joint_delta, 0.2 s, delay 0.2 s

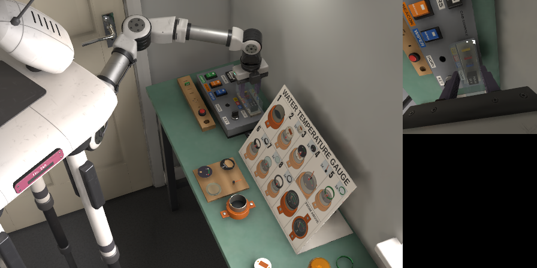R joints -22 105 102 80 73 81 -117, 806 -180 110, 0 0 -100, 88 -48 0, 45. Torso joints 612. Base. Camera -347 -982 1514, 49 44 -76, 64 -77 -3

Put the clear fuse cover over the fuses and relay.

R499493503500502494501490 B500500500
